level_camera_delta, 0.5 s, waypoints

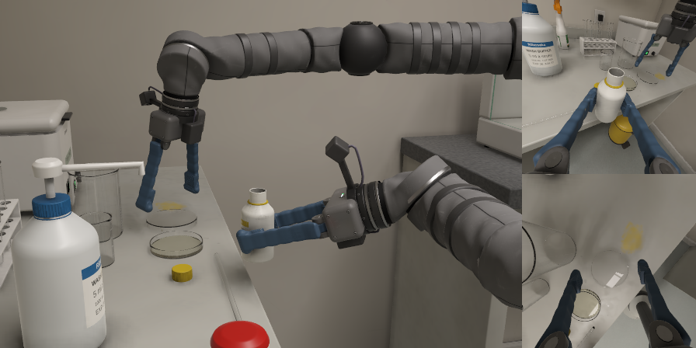R -169 328 992, -17 98 11, 56 0 83, 112. L -7 311 762, -90 34 28, 30 0 95, 43. Camera 384, 0 28 96, 100 0 0

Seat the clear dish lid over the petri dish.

R500531498 L500500500500500500490
